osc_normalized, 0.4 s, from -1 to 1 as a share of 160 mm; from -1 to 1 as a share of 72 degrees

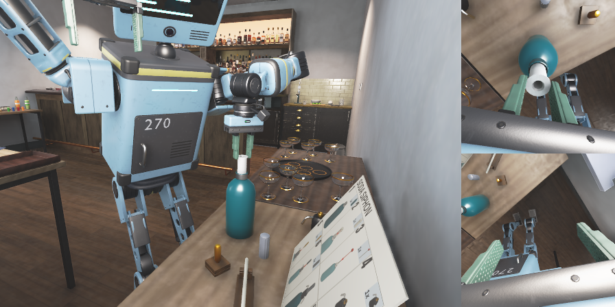R 344 -262 558, 0 0 -100, 0 -100 0, 110. L 379 93 274, -2 0 -100, -32 -95 0, 33. Base. Camera 918 -438 480, -72 64 -26, 66 75 2

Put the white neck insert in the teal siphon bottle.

[0.000, 0.000, 0.000, 0.000, 0.000, 0.000, -1.00, -0.002, 0.000, -0.225, 0.000, 0.000, 0.000, 0.99, 0.000, 0.000, 0.000]
